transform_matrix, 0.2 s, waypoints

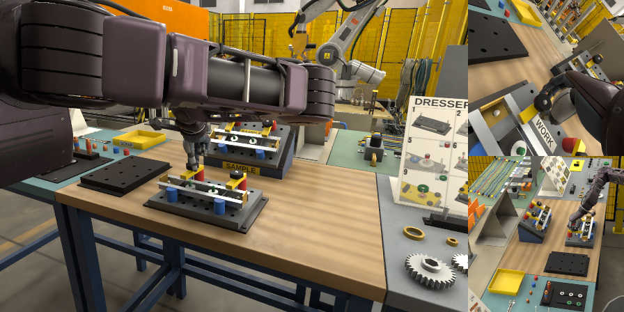R 453 -60 82, -1 1 -100, 93 38 0, 23, tips 2 21 103, 21 57 105, 5 58 105, -8 34 47, -18 34 43. Base. Camera -150 -433 366, 87 36 -34, 39 -92 2
matrix: -0.376 0.927 -0.007 0.453 0.927 0.376 0.007 -0.060 0.009 -0.004 -1.000 0.082; gripper: 0.023; thumb: 0.002 0.021 0.103; index: 0.021 0.057 0.105; middle: 0.005 0.058 0.105; ring: -0.008 0.034 0.047; little: -0.018 0.034 0.043
base: 0.000 0.000 0.000

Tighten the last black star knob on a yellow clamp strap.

matrix: -0.149 0.989 -0.004 0.453 0.989 0.149 0.001 -0.060 0.001 -0.004 -1.000 0.082; gripper: 0.008; thumb: 0.023 0.060 0.083; index: 0.017 0.036 0.097; middle: 0.004 0.037 0.095; ring: -0.008 0.035 0.047
